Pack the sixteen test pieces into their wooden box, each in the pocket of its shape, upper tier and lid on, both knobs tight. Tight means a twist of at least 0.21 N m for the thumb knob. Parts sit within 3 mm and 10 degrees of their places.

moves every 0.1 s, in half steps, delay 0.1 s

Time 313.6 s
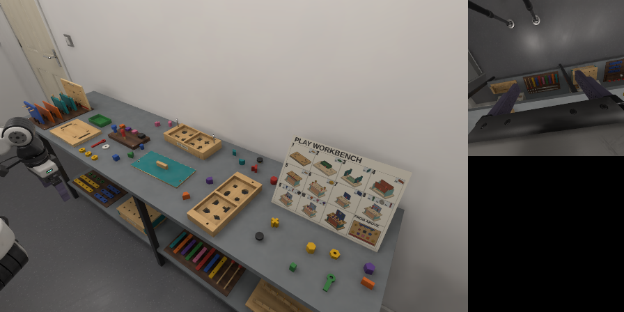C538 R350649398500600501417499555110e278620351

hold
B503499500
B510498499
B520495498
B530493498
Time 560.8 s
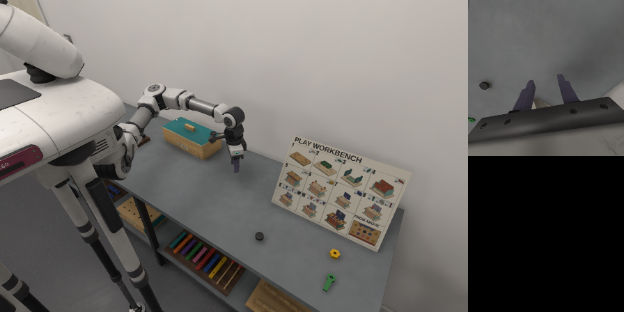C538 R498672449501600501480499598045e418613495

R539500394500512500500
R540502393500512500500
R538504392500514500500
R538516392500514500500
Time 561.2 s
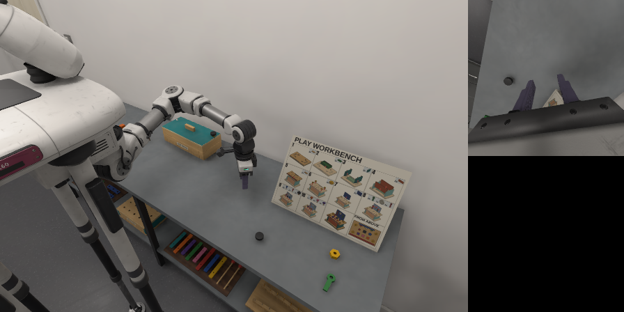C538 R506672425500600501490499600045e437612488

R539534394498514500500
R536558398498514500500
R533576403500512498500
R529586421500510498500
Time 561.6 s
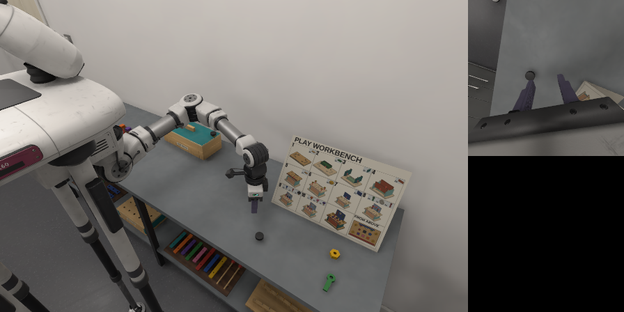C538 R514682402500600501501499600045e457616475

R521586441498508500500
R513578466498506500500
R506568485
R501550494
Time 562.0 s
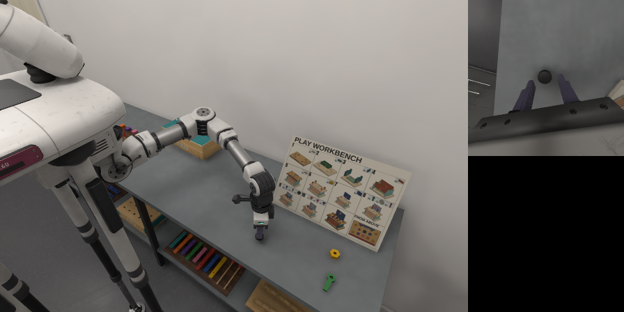C538 R518699391500600500506500600045e467625465

R499534498
R500518500
R500510502
hold
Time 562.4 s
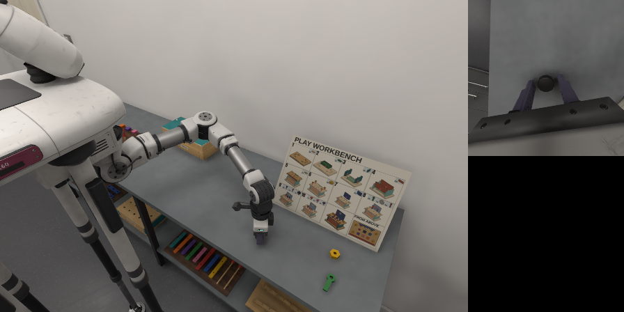C538 R519706390500600500506500600045e468629464

hold
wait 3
R500498498
R500498498500500498477
R502498499
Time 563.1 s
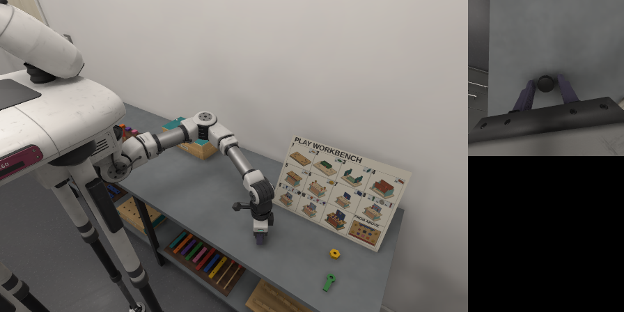C538 R519706390501600500506500600045e468629464

hold
hold
hold
hold
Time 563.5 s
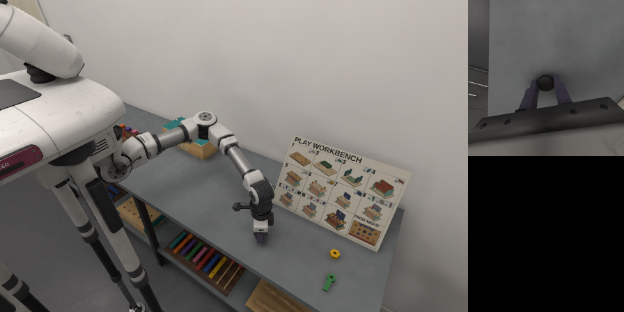C538 R519706390501600500506499600030e468629464

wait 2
R500490500500500500490
R500476500
R498450501
R496424507500496500500
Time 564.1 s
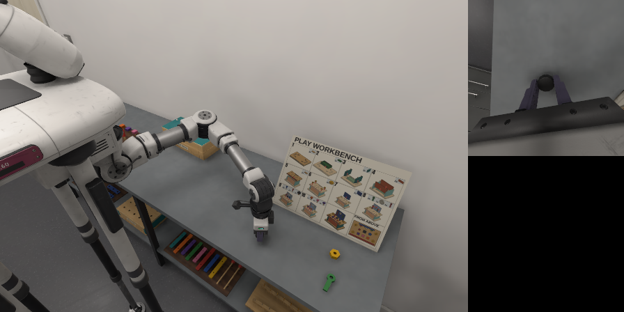C538 R519702390501600500506500600030e468628464

R488406524500486500500
R476404544500474502500
R462408567500462502500
R451416585500452502500e421460566
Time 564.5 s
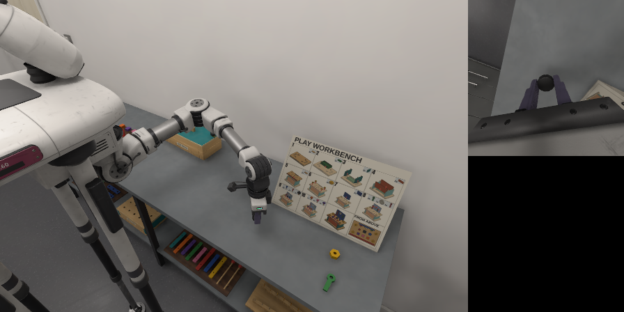C538 R515682397501600500492500600030e463618469

R445436593500446502500e410468568
R444460597500442502500
R444480599500442502500
R444494599500442502500
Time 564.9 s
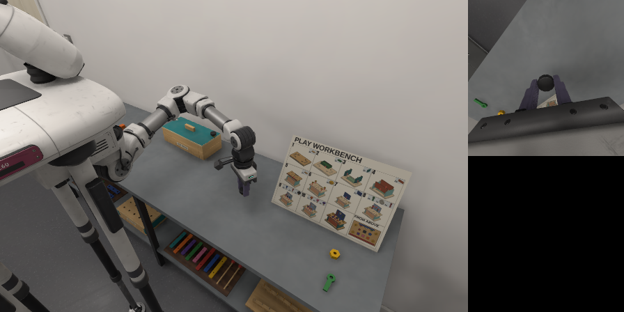C538 R502670420501600500448501586030e439609486

R444500599500442502500
R444500599500444500500
R444500599500444500500
R444500597500442502500
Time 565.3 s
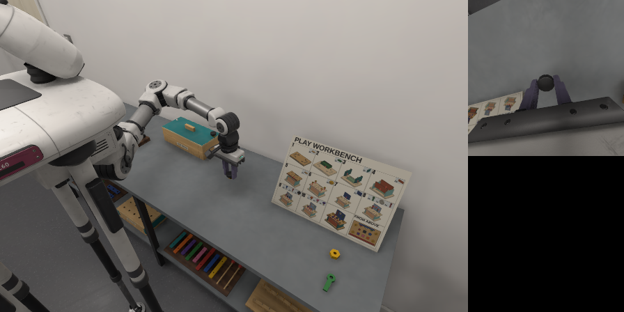C538 R489670442502600500417502556030e415608495

R444502597500442502500
R444502597501444502500
R444500597501444502500
R444500597500444500500
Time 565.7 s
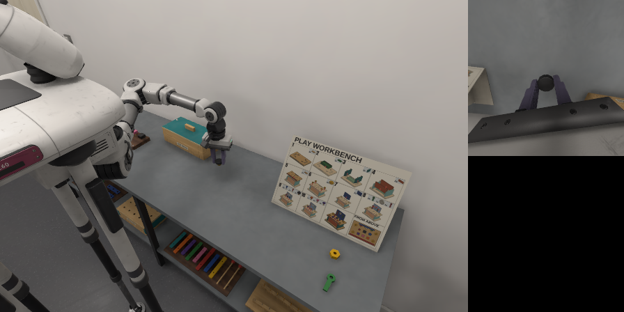C538 R479670461501600500402501522030e398607497

R444500597500444500500
R444500597500442500500
R444500597500442502500
R444500599500444502500
